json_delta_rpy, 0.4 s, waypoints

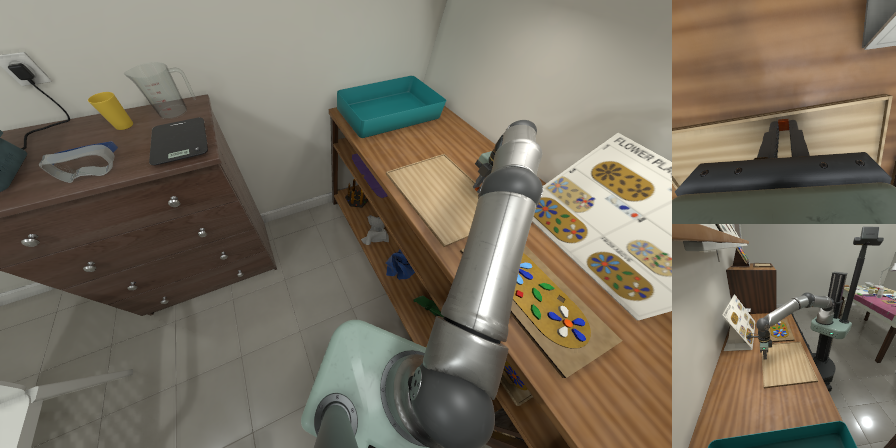R 748 -98 25, 0 0 -100, -76 -65 0, 15. Base. Camera -1 177 641, 52 21 -82, 38 -93 0

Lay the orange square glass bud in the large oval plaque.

{"arm": {"position": {"x": -0.9, "y": -0.4, "z": 13.0}, "rotation": {"roll": 0.0, "pitch": 0.1, "yaw": -0.9}, "grip": 0.10}, "base": {"forward": -0.1, "left": 0.0, "turn_left": 0.0}}
